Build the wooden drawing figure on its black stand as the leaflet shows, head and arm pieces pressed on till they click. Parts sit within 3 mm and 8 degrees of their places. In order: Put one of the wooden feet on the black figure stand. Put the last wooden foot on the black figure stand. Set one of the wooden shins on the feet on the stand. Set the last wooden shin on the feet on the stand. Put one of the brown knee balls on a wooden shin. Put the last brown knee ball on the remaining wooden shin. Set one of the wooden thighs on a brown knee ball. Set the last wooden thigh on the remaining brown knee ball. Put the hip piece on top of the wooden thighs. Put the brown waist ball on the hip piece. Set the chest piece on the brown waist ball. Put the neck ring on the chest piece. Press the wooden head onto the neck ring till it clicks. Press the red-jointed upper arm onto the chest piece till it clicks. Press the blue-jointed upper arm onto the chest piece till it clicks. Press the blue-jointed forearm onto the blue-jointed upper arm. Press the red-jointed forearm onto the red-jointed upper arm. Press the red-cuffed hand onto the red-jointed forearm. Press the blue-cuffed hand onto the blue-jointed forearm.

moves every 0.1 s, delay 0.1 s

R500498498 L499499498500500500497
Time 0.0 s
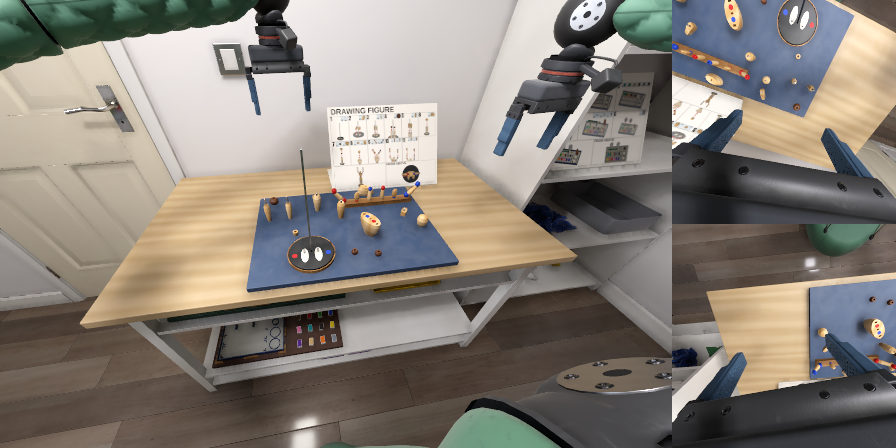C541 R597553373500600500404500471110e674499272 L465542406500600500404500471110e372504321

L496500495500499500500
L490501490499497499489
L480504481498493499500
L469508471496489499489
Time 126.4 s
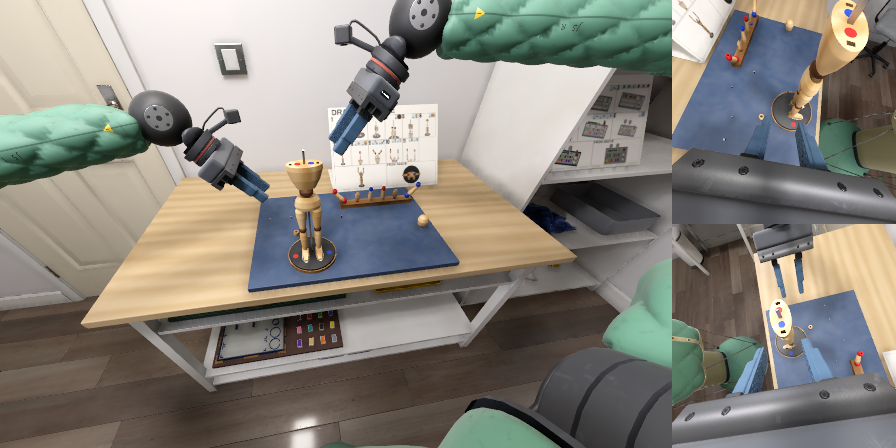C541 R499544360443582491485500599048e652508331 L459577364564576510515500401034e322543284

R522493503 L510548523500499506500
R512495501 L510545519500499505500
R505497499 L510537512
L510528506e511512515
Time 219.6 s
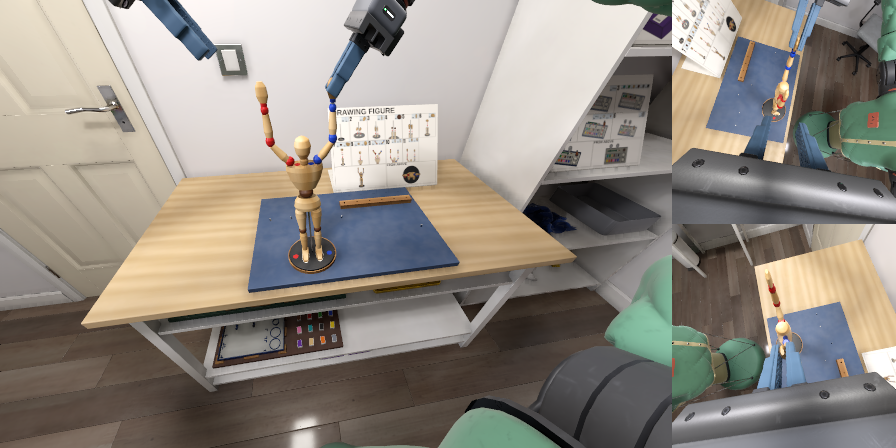C541 R495522359444583495486497599008e646498331 L452509353557582505516495401035e328512280

hold
hold
R499502499499500500500
R499505499
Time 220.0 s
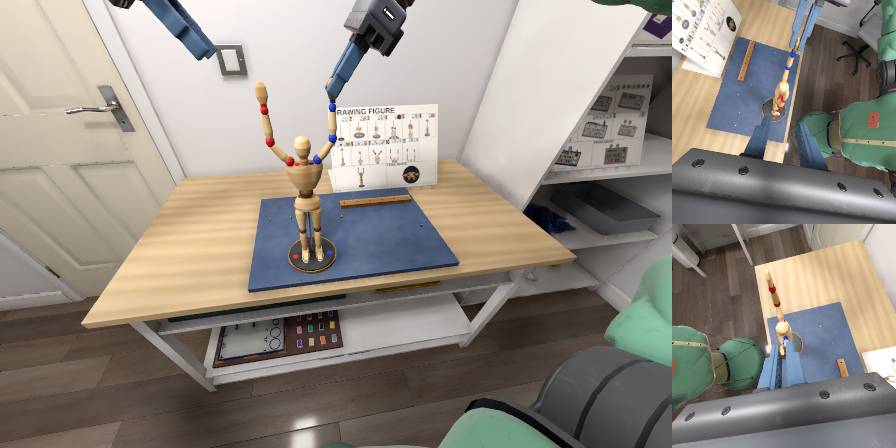C541 R495523359444583495486497599008e646498331 L452509353557582505516495401035e328512280

R499506499
R499508499
hold
hold
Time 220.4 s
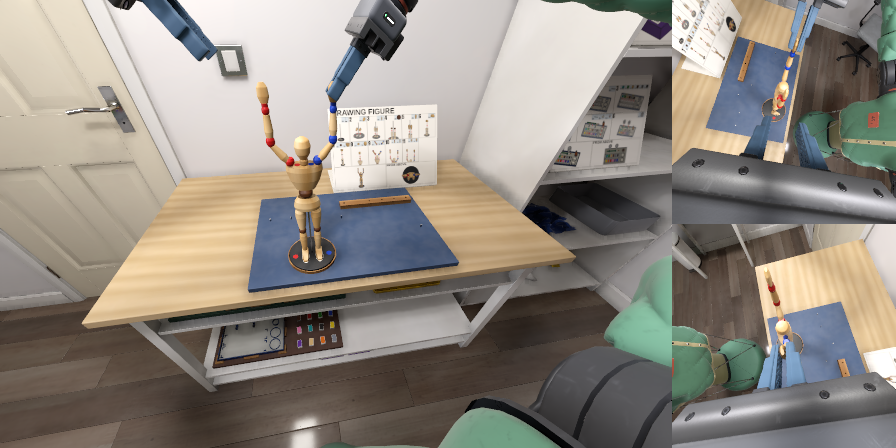C541 R495524360443582494486497599008e646500332 L452509353557582505516495401035e328512280

R497503498
R497500498
hold
R498500498
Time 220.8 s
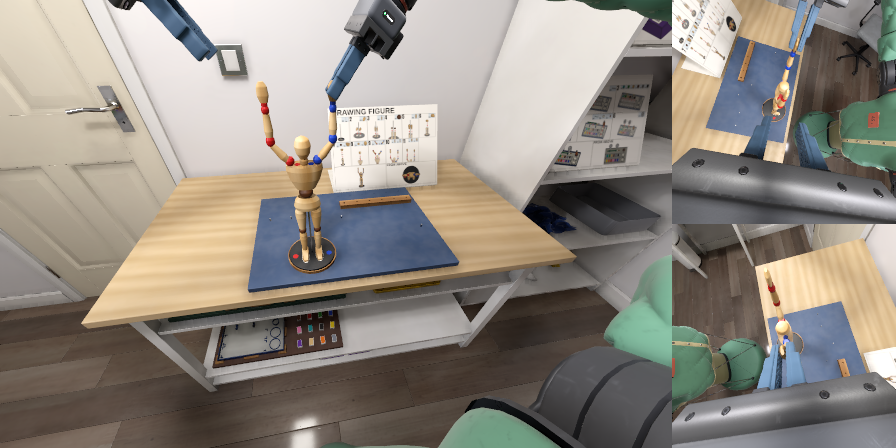C541 R495523360444583494486498599008e646499331 L452509353557582505516495401035e328512280

hold
hold
R499499498
R499499498500500500512
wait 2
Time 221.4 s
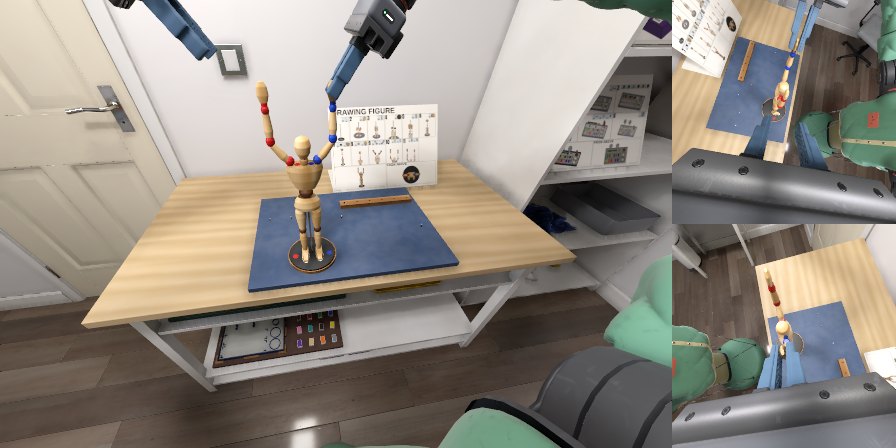C541 R495523359444583494486498599008e646499331 L452509353557582505516495401035e328512280

hold
R499498499
hold
R499498498
hold
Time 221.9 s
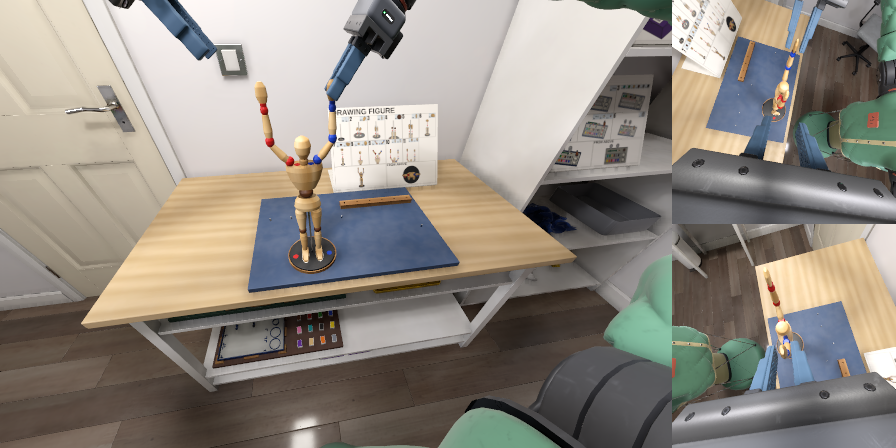C541 R495523359444583494486498599020e646499331 L452509353557582505516495401035e328512280

hold
R504494499e500498499
R510488500500500500505
R520481501
R530477503500500500534
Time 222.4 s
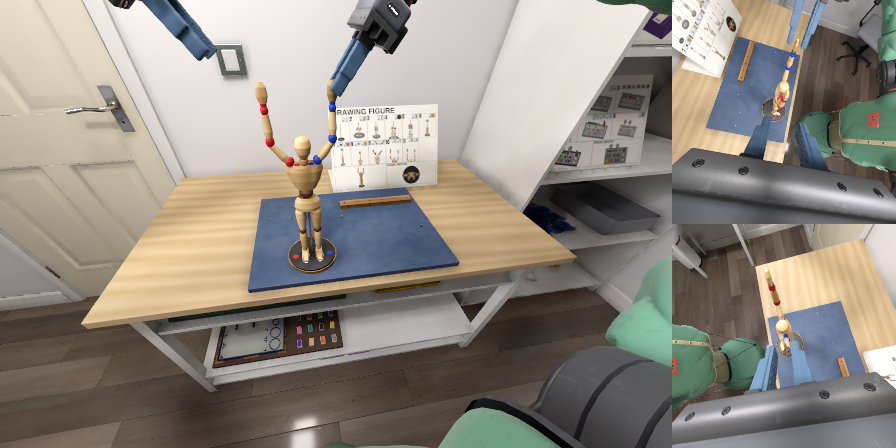C541 R497521360444583494486498599020e647499330 L452509353557582505516495401035e328512280

R540479505e519515486
R544485505500500500528e521519485
R539490504e518519488
R531494503500500499506e513516492
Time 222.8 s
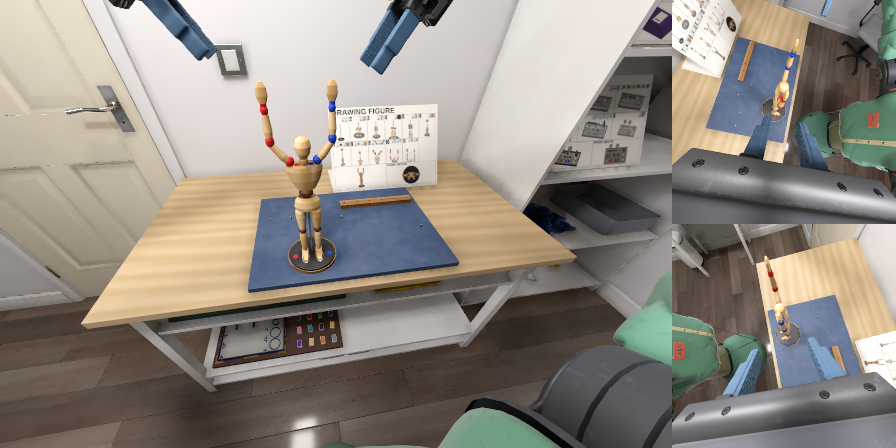C541 R513513362444582494486498599074e657506323 L452509353557582505516495401035e328512280

R520497502e507510496
R511498501
R504498500
R501498499
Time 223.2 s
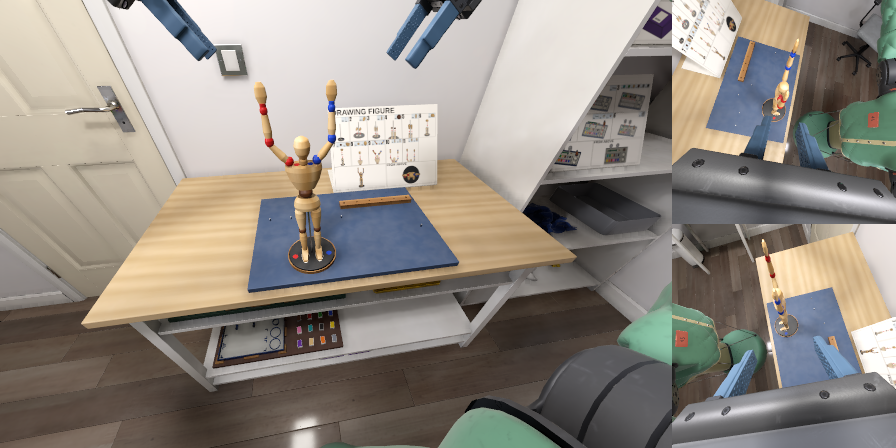C541 R523512363444583494486498599080e661511319 L452509353557582505516495401035e327512280

hold
hold
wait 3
R498499498
hold
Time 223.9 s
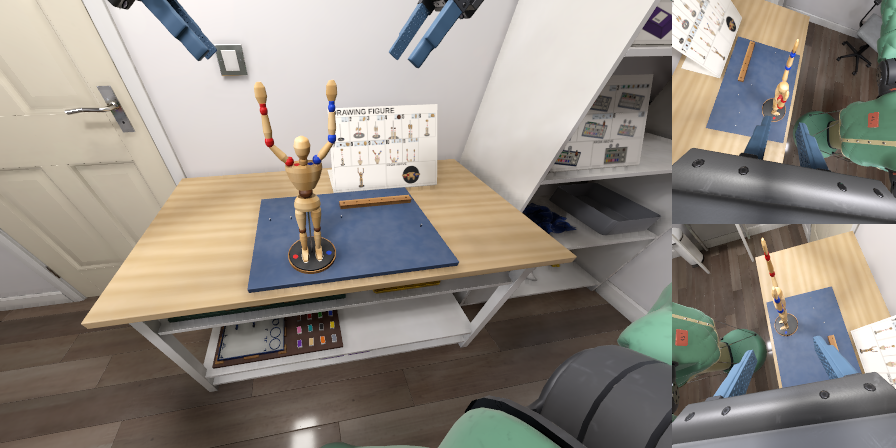C541 R524511364444583494486498599080e661512319 L452509353557582505516495401035e328512280

hold
hold
hold
hold
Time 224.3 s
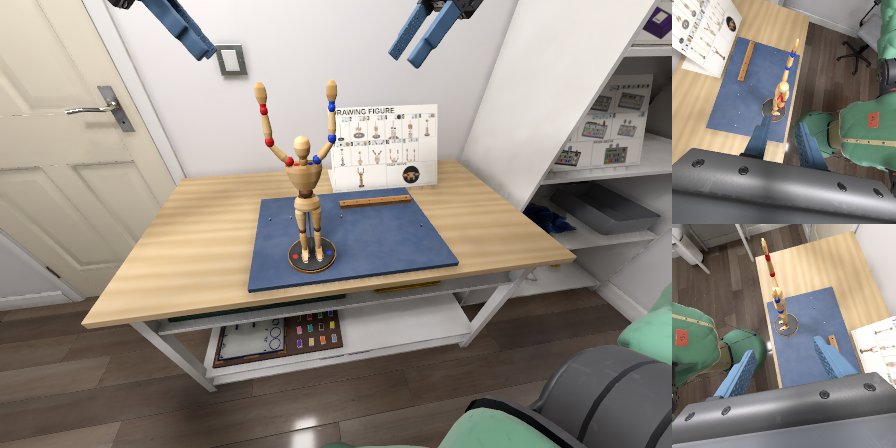C541 R523512363444583494486498599080e661511319 L452509353557582505516495401035e328512280

hold
hold
hold
hold
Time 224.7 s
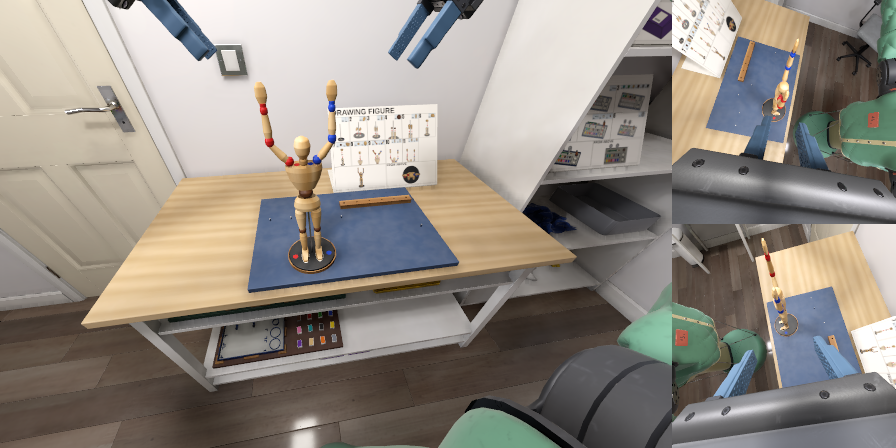C541 R523512363444583494486498599080e661511319 L452509353557582505516495401035e328512280

done
